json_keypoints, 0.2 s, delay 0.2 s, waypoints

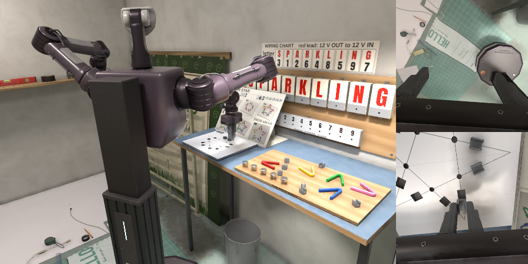R 507 -205 67, 0 0 -100, 85 -53 0, 15. L 328 463 270, 0 0 -100, 0 -100 0, 110. Base. Camera -777 -601 571, 86 40 -33, 40 -91 -5
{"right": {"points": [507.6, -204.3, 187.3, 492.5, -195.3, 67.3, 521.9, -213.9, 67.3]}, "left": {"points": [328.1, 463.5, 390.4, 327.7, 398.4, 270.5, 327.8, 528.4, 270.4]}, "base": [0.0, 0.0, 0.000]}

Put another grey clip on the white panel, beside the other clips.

{"right": {"points": [510.5, -196.8, 176.4, 501.8, -192.1, 56.4, 519.1, -202.4, 56.4]}, "left": {"points": [327.5, 462.5, 391.2, 327.3, 397.3, 271.3, 327.4, 527.3, 271.1]}, "base": [0.1, 0.4, 0.000]}
